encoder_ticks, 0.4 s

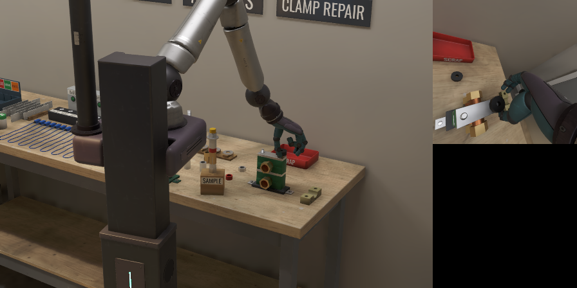R joints 17 51 -10 110 41 -18 -10, 484 -251 140, 0 0 -100, 59 -81 0, 46, tips 6 16 123, 24 77 126, 6 77 126, -10 40 66, -22 39 60. Torso joints 843. Base. Camera -1502 -717 969, 88 31 -37, 34 -94 0
2247,2633,1936,3305,2511,1848,1933,46,6,16,123,24,77,126,6,77,126,-10,40,66,-22,39,60,843,0,0,2048

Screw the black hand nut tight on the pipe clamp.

2162,2649,1888,3276,2595,1881,1915,50,18,13,125,24,78,125,6,78,126,-10,40,65,-22,39,60,843,0,0,2048
